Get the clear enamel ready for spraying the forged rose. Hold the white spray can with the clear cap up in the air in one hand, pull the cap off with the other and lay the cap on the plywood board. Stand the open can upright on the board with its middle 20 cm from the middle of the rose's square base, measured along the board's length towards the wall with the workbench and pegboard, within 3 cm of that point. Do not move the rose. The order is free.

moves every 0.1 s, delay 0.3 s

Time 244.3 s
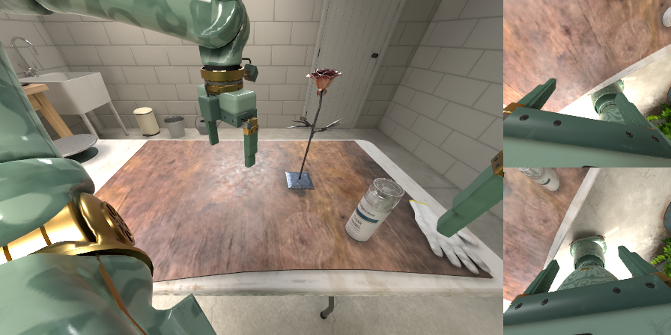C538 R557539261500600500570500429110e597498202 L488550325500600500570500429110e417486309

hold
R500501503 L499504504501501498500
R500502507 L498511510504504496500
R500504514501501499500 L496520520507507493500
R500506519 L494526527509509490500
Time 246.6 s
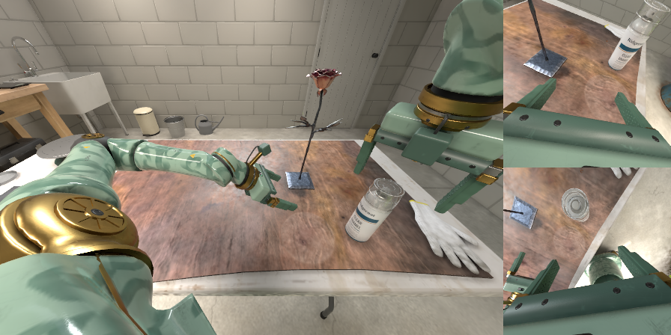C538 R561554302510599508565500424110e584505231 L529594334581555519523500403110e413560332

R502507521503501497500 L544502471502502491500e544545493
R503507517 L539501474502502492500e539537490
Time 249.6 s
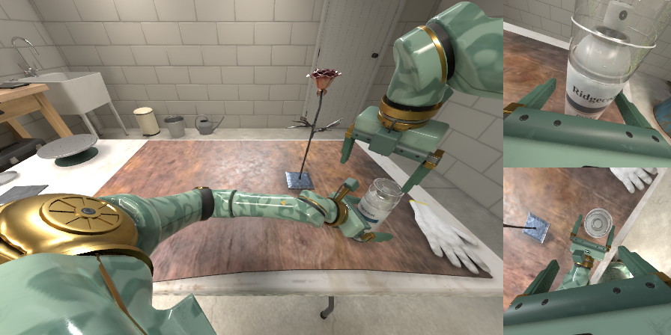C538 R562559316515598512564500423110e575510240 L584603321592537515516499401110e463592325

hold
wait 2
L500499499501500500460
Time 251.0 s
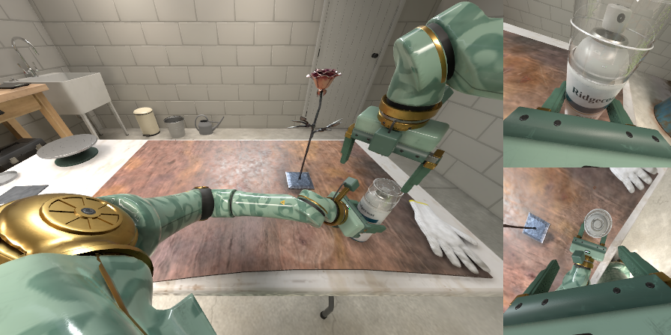C538 R562559316515598512564500423110e575510240 L583601321591538515516500401066e462591326

L471468493
L483469491
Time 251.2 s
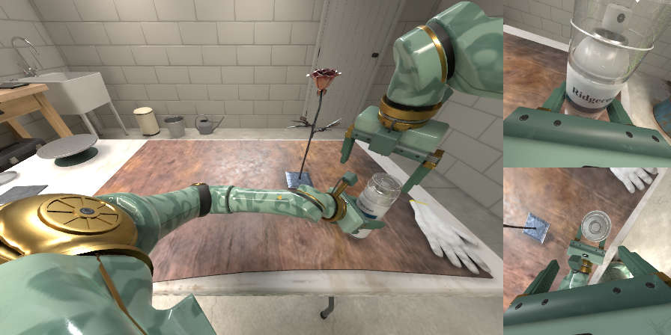C538 R562559316515598513564500423110e575510240 L578596321591538515516500401066e457588329

L489472492
L493480495
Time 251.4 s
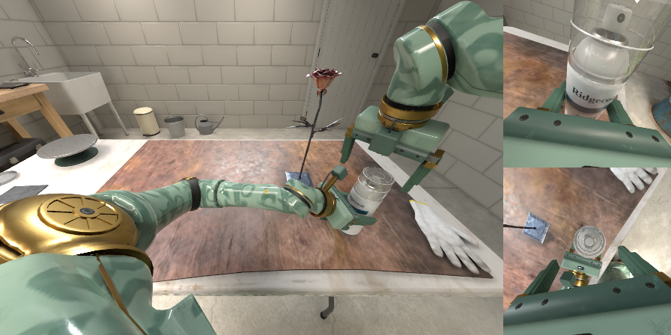C538 R562559316516598512564500423110e575510240 L570590320591538516517500401066e453586331

L497490497
hold
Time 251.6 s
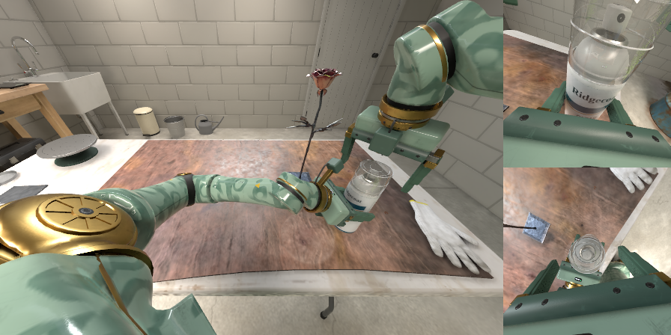C538 R562559316515598513564500423110e575510240 L567584318591538516517500401066e452584333

hold
hold
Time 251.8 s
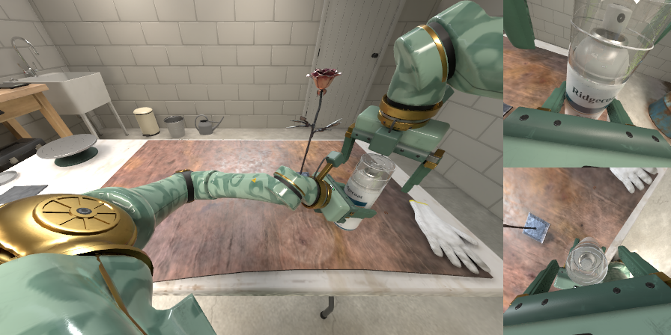C538 R562559316515598512564500423110e575510240 L566581318591538516517500401066e452583333

R500499499500500500460
R500499499500500500460
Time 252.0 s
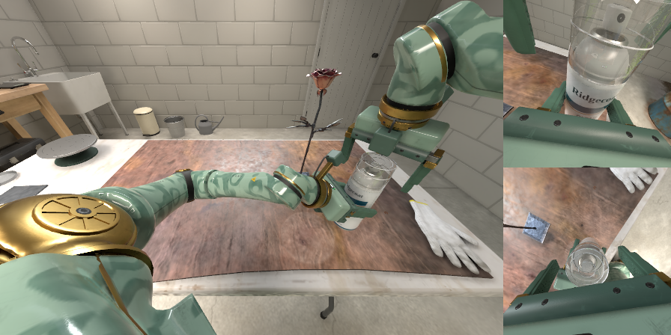C538 R562559316515598512564500423110e575510240 L566581318591538516517500401066e452583333

R500499499500500500460
R499499499500500500460
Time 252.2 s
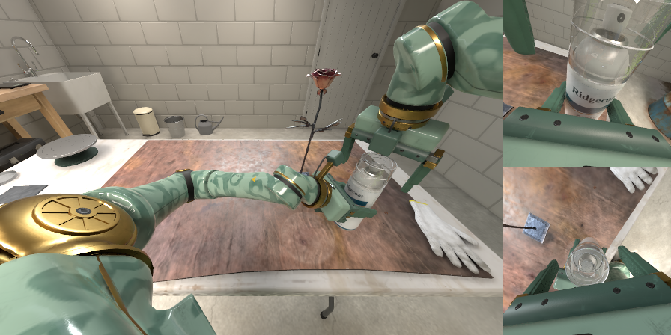C538 R562559316515598512564500423098e575510240 L566581318591538516517500401066e452583333

R499499500501500500490
R499500500501500500490
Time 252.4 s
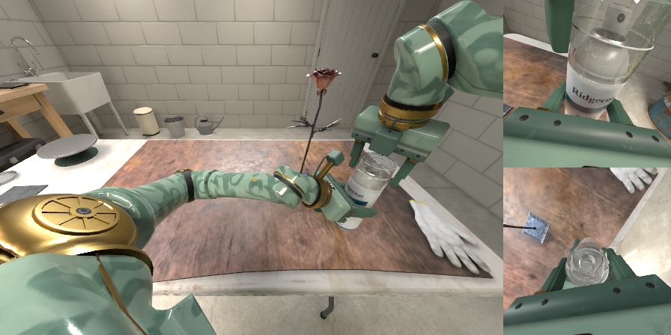C538 R562559316515598512564500423063e575510240 L566581318591538516517500401066e452583333

R499496499500500500490
R499491499
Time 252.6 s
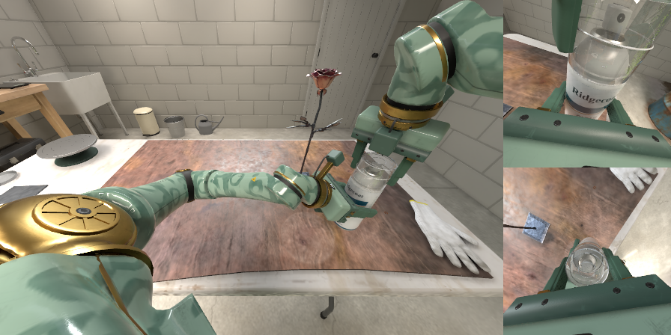C538 R562559316515598513564500423062e575510240 L566581318591537516517500401066e452583333

R499483499
R500476499
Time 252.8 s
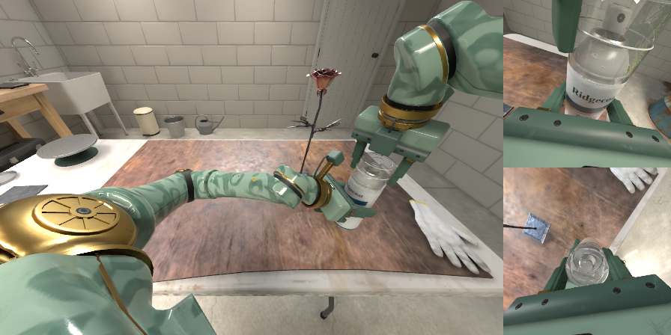C538 R562559316516598513564500423062e575510240 L566581318591537516517500401066e452583333

R499474499
R499474499
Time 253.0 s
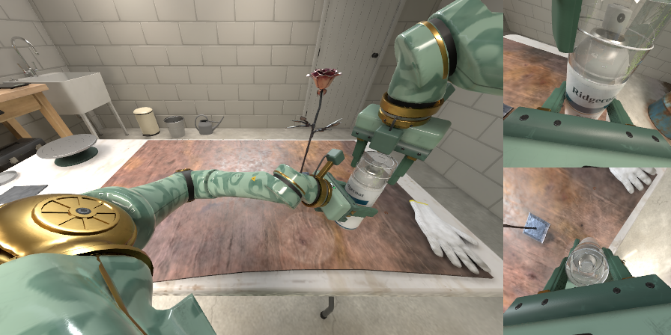C538 R562556316515598513564500423062e574508240 L566581317591538516517500401066e452583333

R499476500
R500481499
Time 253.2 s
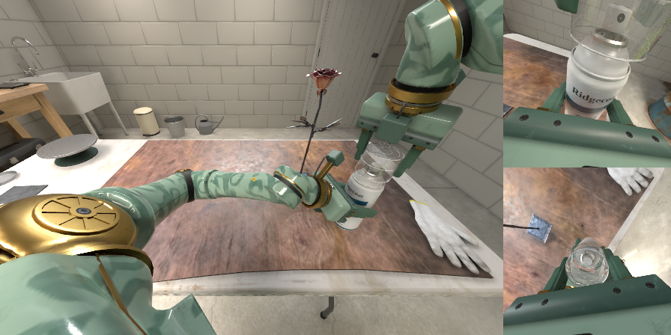C538 R562551316515598513564500423062e572506240 L566581318591538516517500401066e452583333

R499488499
hold
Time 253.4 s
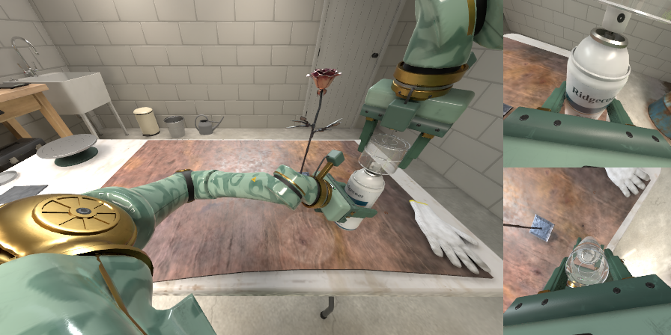C538 R562546316515598513564500423062e570504239 L566581317591538516517500401066e452583333

hold
hold
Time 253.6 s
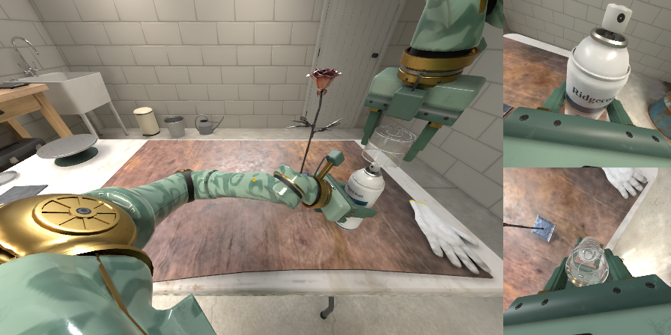C538 R562543316515598513564500423062e569502239 L566581317591538516517500401066e452583333

R509504500 L490501506500498500500
R519510501 L479506513500495500500
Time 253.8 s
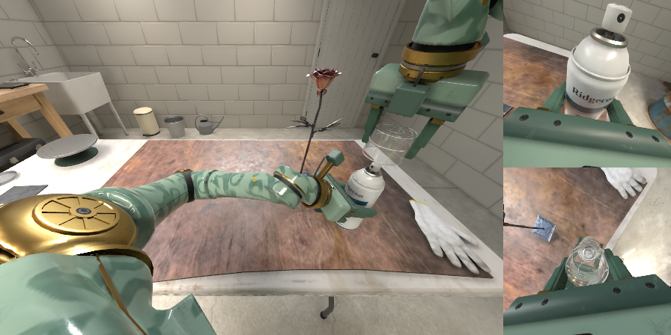C538 R562543316515598513564500423062e568502239 L566581317591538516517500401066e452583333

R527521502 L467512522500491500500
R528531502 L459516527500489500500
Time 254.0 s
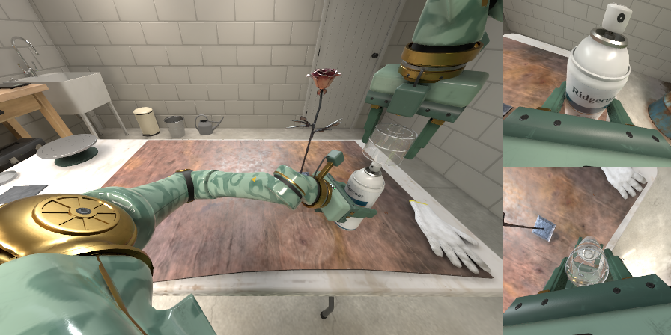C538 R563543316516598513564500423062e569503239 L565581318591538516518500402066e451583333

R526540502 L454517532500488500500
R519544501 L455516533500488500500e450485493
